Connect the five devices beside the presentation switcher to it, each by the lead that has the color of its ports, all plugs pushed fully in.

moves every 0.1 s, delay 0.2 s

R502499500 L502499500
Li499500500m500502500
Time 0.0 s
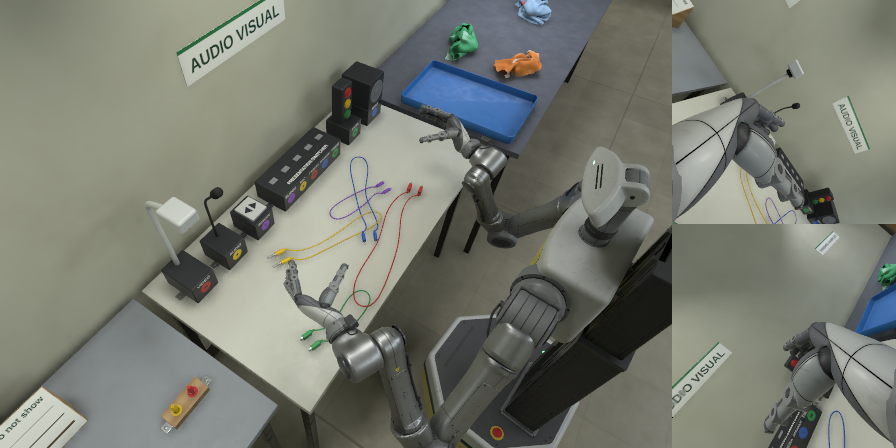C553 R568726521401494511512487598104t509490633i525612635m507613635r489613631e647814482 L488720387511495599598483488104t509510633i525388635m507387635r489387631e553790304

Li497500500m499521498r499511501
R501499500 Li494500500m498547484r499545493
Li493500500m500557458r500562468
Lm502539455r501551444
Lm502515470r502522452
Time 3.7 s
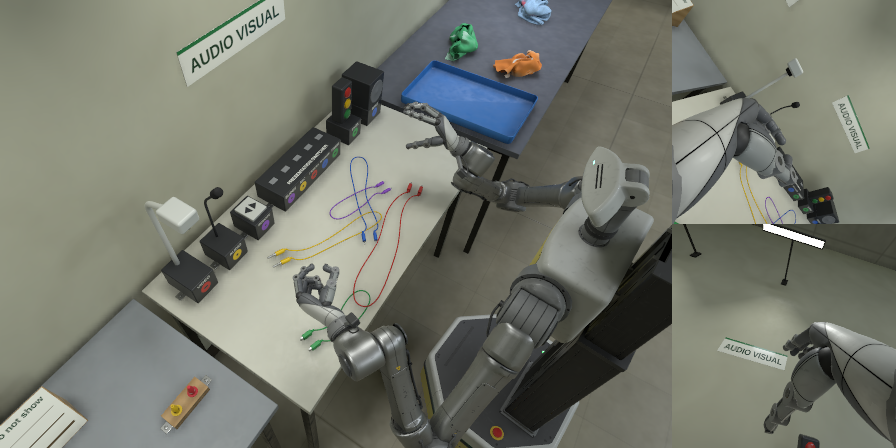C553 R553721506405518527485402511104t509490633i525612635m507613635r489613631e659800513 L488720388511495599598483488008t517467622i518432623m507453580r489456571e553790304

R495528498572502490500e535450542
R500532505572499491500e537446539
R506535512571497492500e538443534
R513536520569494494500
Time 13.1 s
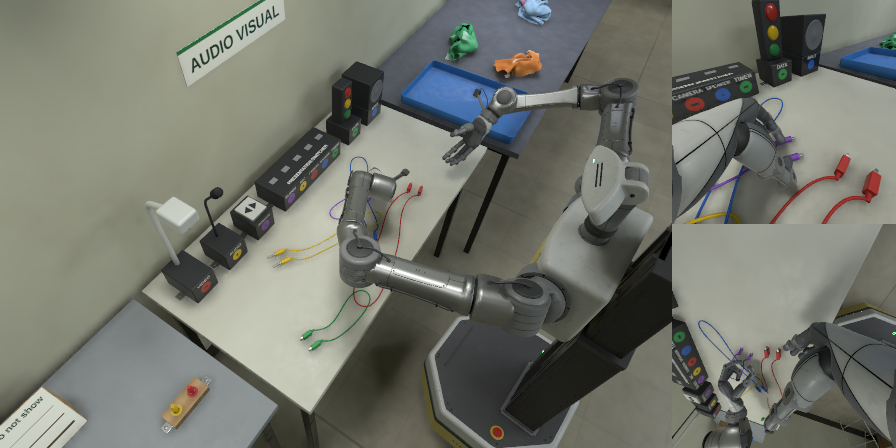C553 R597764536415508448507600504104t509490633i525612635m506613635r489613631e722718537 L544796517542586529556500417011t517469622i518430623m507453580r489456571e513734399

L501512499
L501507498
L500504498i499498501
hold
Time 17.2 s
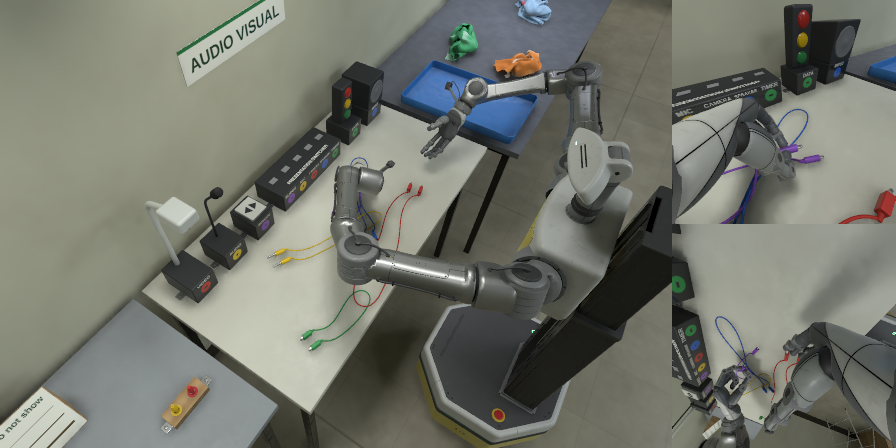C553 R579764544422508438507600504104t509490633i525612635m506613635r489613631e702718560 L529789520538586534566500425000t518461622i519440623m507451568r489454560e512730399

Lt500487495
Lt500487495
L499499498499498499500t500487495
L495498495498495499500t500487495i502512494
L490497492496491498500t500487495
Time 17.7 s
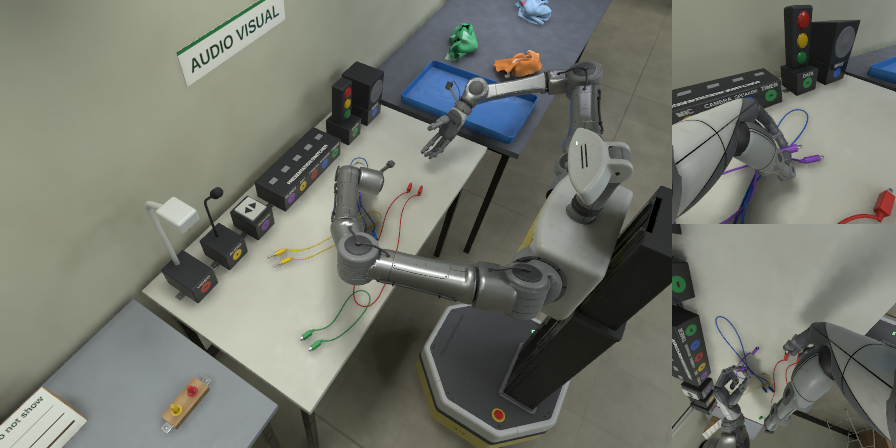C553 R579764544422508439507600505104t509490633i525612635m506613635r489613631e702717560 L529789520538586534566500425000t518461622i519440623m507451568r489454560e512730398

L486497490494487496500t500487495
L482496488492483495500t500487495
L479496486491480495500t500487495
L478496485490478495500t500484493i503515492
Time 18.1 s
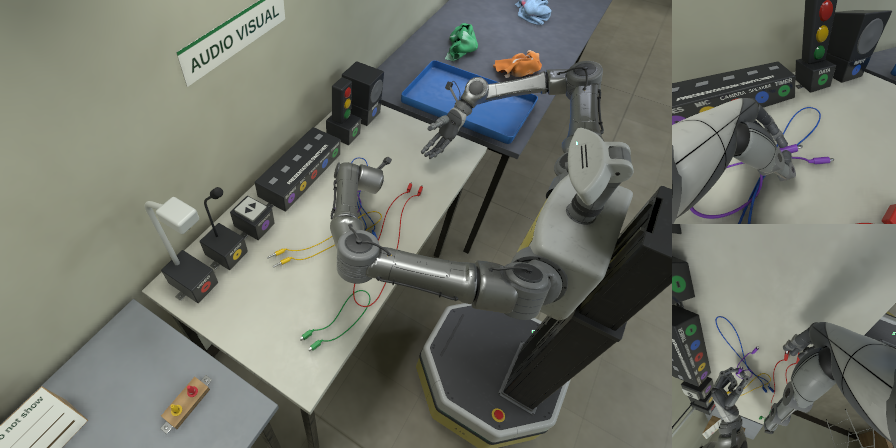C553 R579764544422508439507600505104t509490633i525612635m506613635r489613631e702717560 L524788517537586534576492436000t518461622i519440623m507451568r489454560e512727398

L477497485491477496500t501481492i504518490
L477497485491477497500t501478490i504521488
L478497485492476498500t502475488i505523486
L479497485493476499500t502472486i505525483
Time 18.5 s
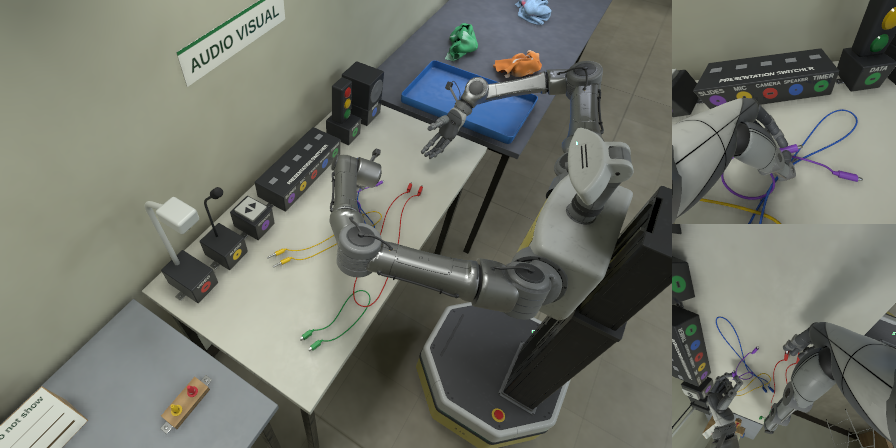C553 R579764544422508439507600505104t509490633i525612635m506613635r489613631e702717560 L515787511533588534591480464000t518461622i519440623m507451568r489454560e512721399

L479498485494476500500t503471485i506526482
L479498485495476501500t503471484
L480497485496475502500t503471484
L480497485496475504500t503471484
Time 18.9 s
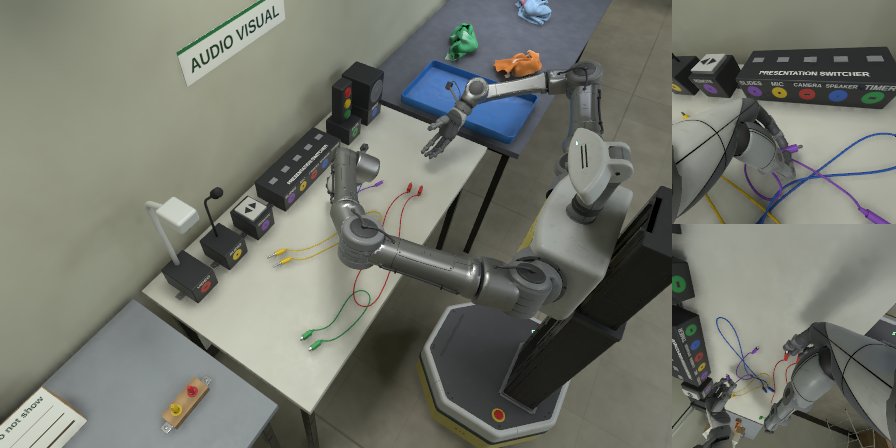C553 R579764544422508439507600505104t509490633i525612635m506613635r489613631e702717560 L505787506523591535597476498000t518461622i519441623m507451568r489454560e514717402

L481498486496475505500t503471484
L481497487497476506500t503471484
L482498487499476507500t503471484
L482498486499476508500t503471484
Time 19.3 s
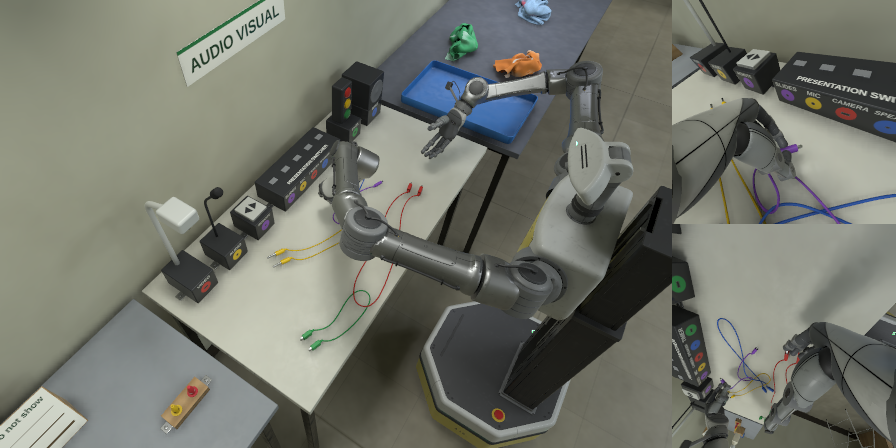C553 R579764544422508439507600505104t509490633i525612635m506613635r489613631e702717560 L496786501505593536593482533000t518461622i519441623m507451568r489454560e515714406

L482498486500476508500t503471484
L482498487500477509500t502471484
L483498488501477510500t502471484
L481501490500478510500t502471484
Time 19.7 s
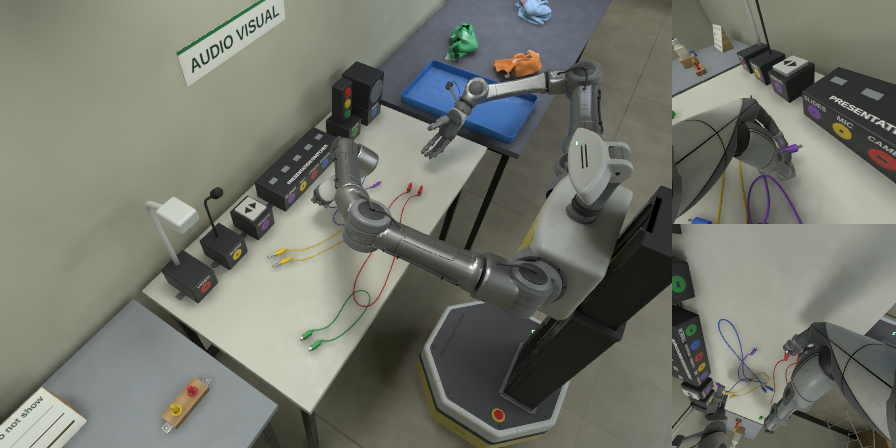C553 R579764544422508439507600505104t509490633i525612635m506613635r489613631e702717560 L487785495484593534578491562000t518461622i519441623m507451568r489454560e517713411

L478507494500480509500t502471484
L476514501500486507500t502471484
L476520508501493504500t502471484
L478518511t502471484i506525482
